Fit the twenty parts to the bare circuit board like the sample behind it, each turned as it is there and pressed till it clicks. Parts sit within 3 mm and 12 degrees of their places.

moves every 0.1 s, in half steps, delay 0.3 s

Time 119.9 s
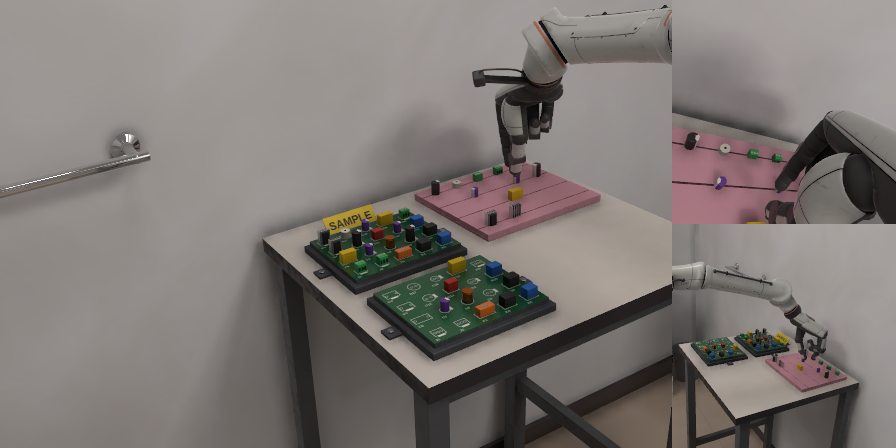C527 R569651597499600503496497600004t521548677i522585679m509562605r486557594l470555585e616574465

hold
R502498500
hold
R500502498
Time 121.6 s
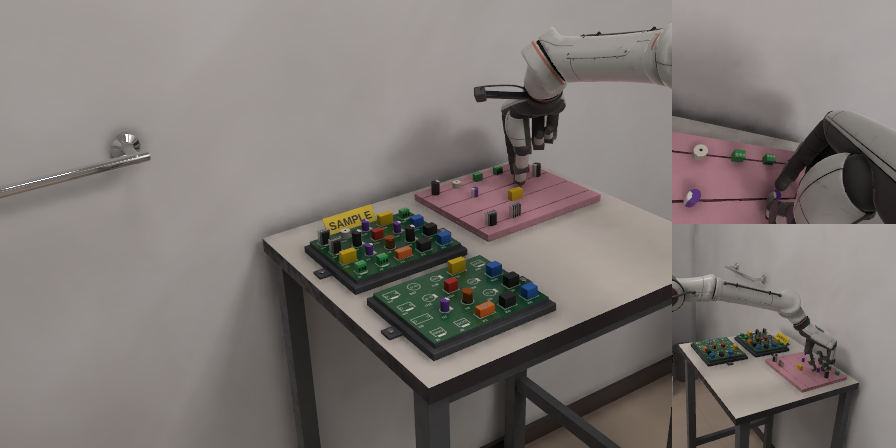C527 R573660605500600505501495600004t521548677i522585679m509562606r486557594l470555585e615583472

Rt501507498i501492497m500500497r500500497l500501498
Rt501511496i502489495m500499495r500500496l501500496
Rt501512496i502488496r500500496l501501496
Rt501512496m500500495r500500496l501501496
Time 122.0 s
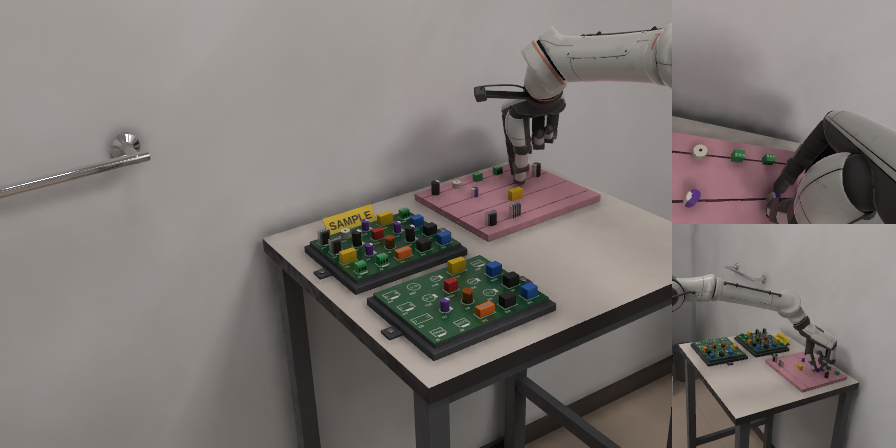C527 R573660605500600505501495600000t521550677i523580679m509562606r486557594l470555585e615583472

Rm500500495r500500496l501501496
Rr500500496
Rm500500496r500501496l500501497
Ri502488496m500500496r500501496l500501497
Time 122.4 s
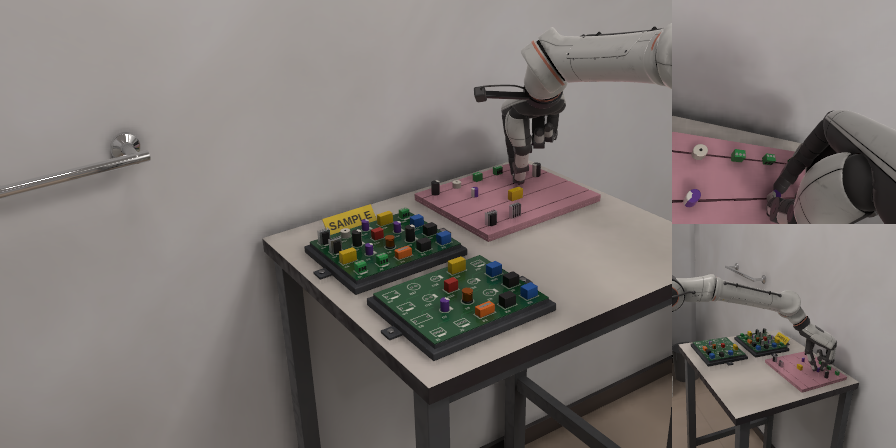C527 R573660605500600505501495600000t521552676i523580678m509562599r486557588l470556580e615583472

hold
R500498498m500500496r499501496l500501497
hold
Rm500501496r499502498l500501498
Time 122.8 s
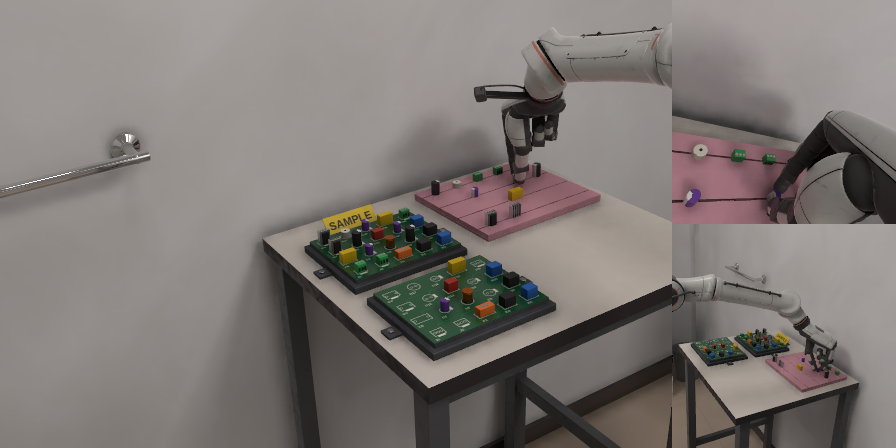C527 R573660605500600505501495600000t521552676i523580678m509562594r487558583l470558576e615583472

hold
Rm500501498r500502499l500501499
R502496498
R502482498
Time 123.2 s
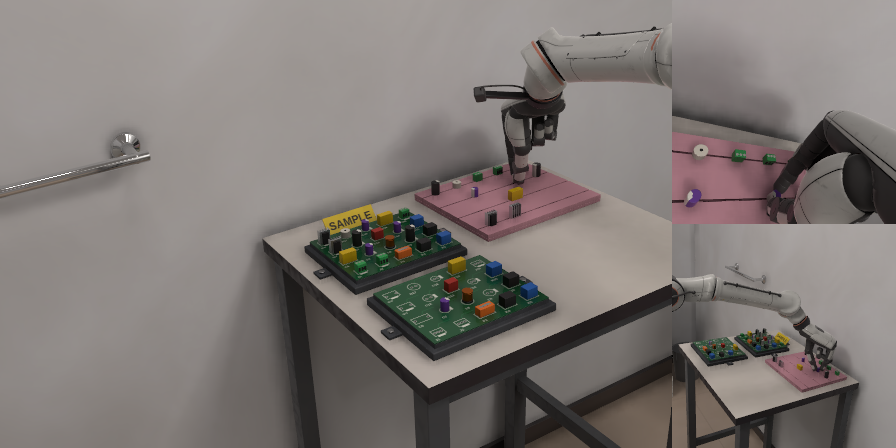C527 R573660605500600505501495600000t521552676i523580678m509563590r486559580l469559573e615583472

R500464496500500502500
R499446488504506504500
R499442478506516504500
R494456460508530506500
R489480446508542508500
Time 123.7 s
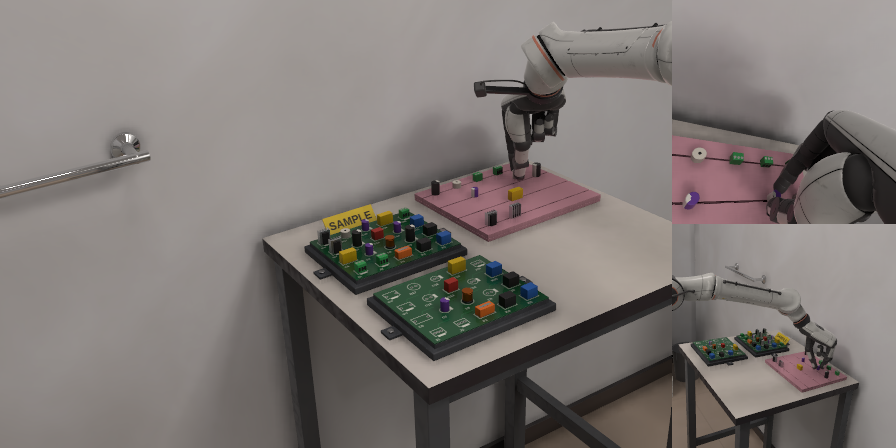C527 R572657605499600505501495600000t521552676i523580678m509564589r486560580l469560572e615582472

R487494437508550508500
R484496425506560510500
R484498415505568512500
R484500415503570512500
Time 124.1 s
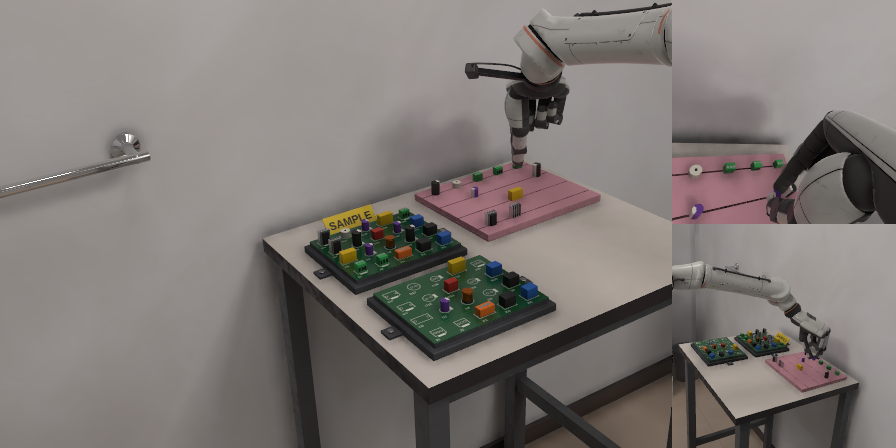C527 R571648598496599512522489597000t521552676i523580678m509564589r486560580l469560572e614573463

R484502415501570512500
R482500413497570512500
R482500413495570512500
R482502413493570514500
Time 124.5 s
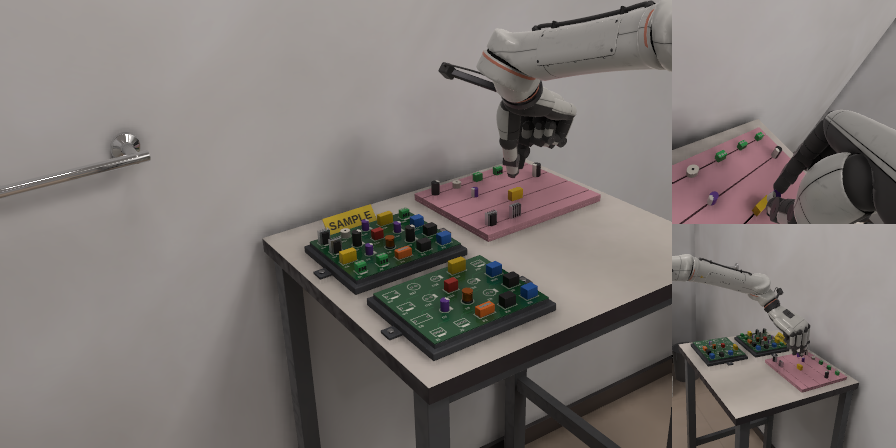C527 R567647581493598520565489575000t521552676i523580678m509564589r486560580l469560572e609569455

R482502415491570514500
R482502415489570513500
R482504415487570513500
R484502417487570513500
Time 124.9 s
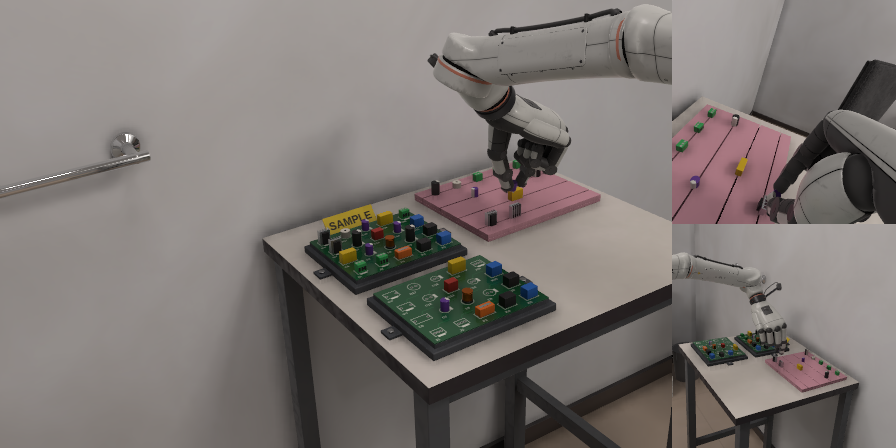C527 R563647563493597523594499533000t521552676i523580678m509564589r486560580l469560572e603571453

R484500415487570513500
R482502417484570511500
R482502415482572509500
R484502417482570509500
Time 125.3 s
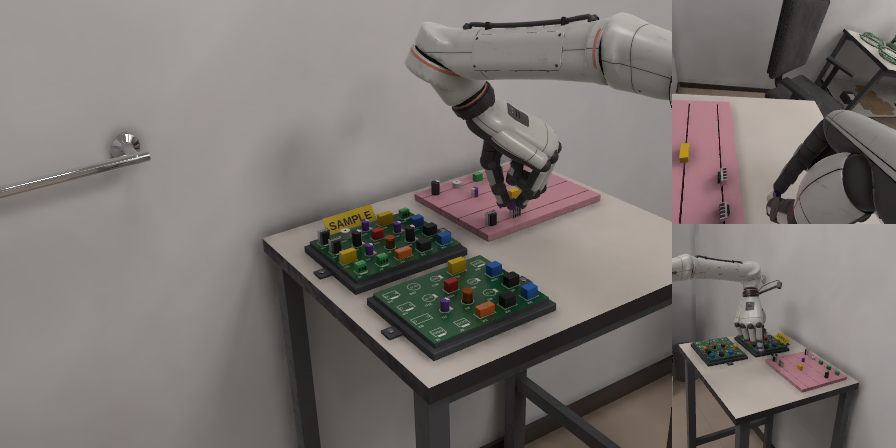C527 R559647545494598521598510481000t521552676i523580678m509564589r486560580l469560572e597577455

R484502417482570507500
R484500417480572505500
R484500419480570503500
R486500427482562501500
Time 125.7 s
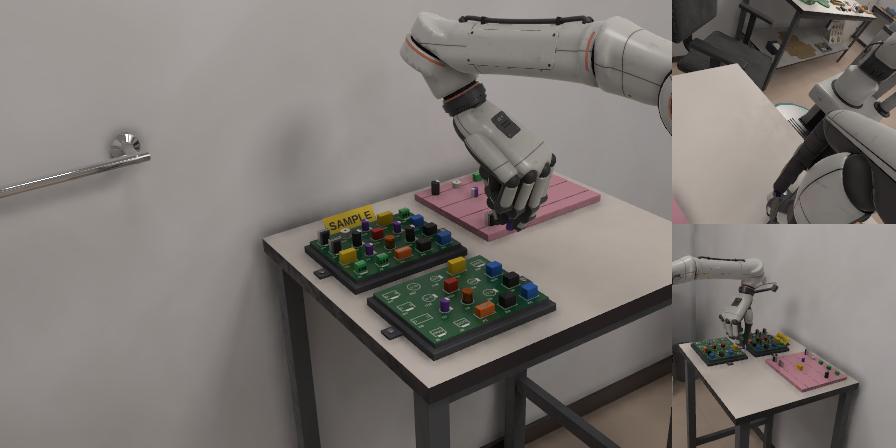C527 R554647527496599515574513434000t521552676i523580678m509564589r486560580l469560572e596579457

R489500436482554499500
R492500452484542499500
R494500466488530499500
R497498480492516500500
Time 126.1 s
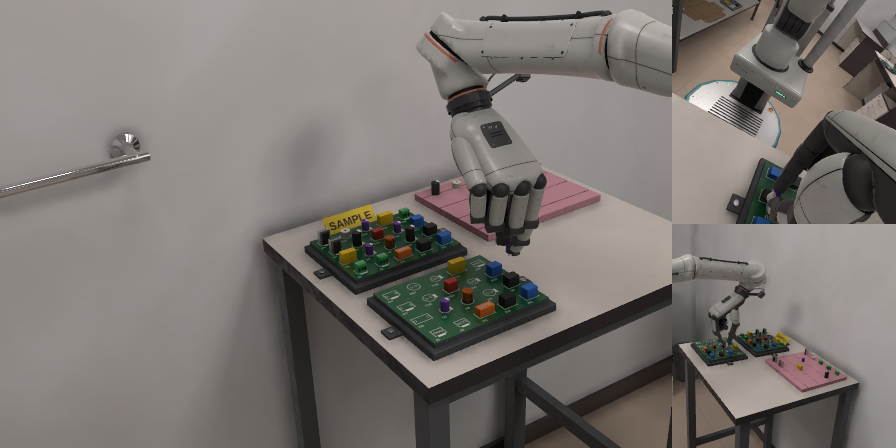C527 R550647510500600505532505405000t521552676i523580678m509564589r486560580l469560572e600576456

Rt502512497r499501499
hold
hold
hold
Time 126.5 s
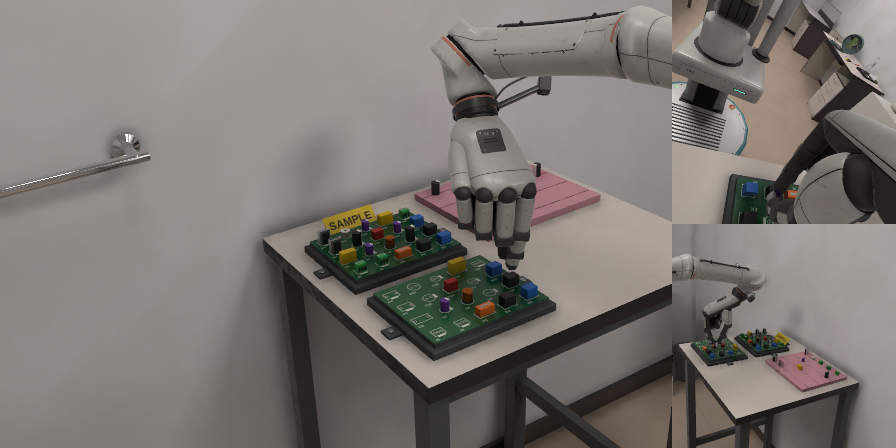C527 R549647502502600497509496400000t521552676i523580678m509564589r486560580l469560572e602574456

hold
R504500500
hold
hold
hold
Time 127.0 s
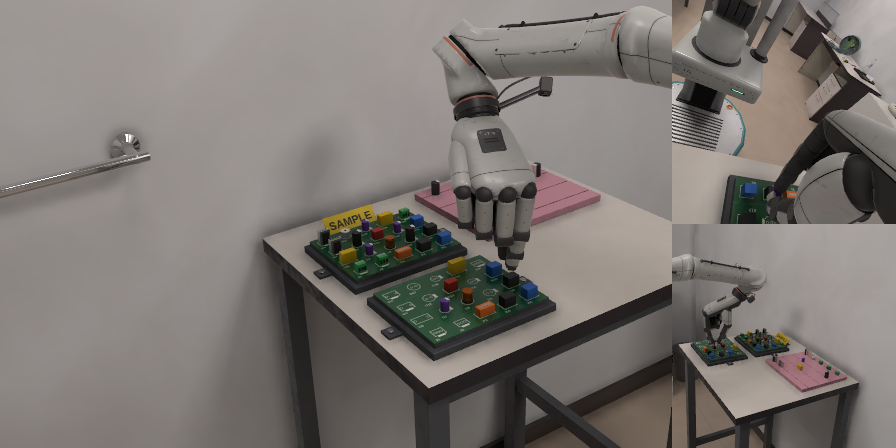C527 R548647502501600496509496401000t521552677i523580678m509564589r485561579l469560572e602574456

B504503500
B515510500
B528518500
B538525500
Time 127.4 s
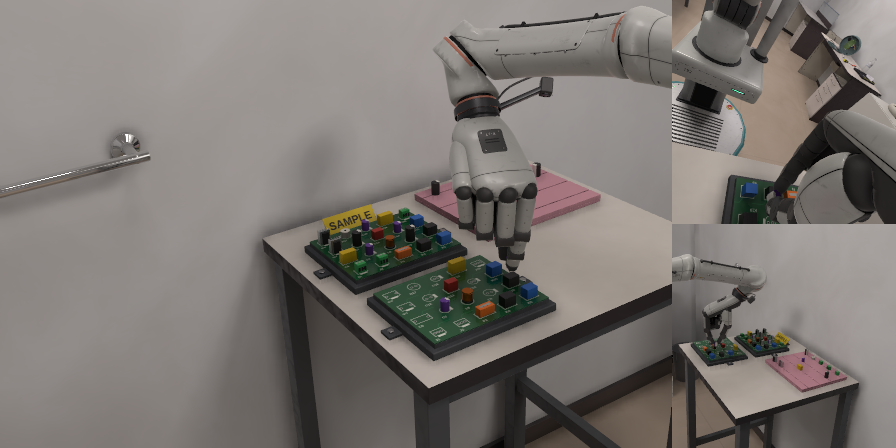C527 R549647502501600496509496401000t521552677i523580678m509564589r485561579l469560572e602574456

B542528500
B540527500
B532521500
B518512500
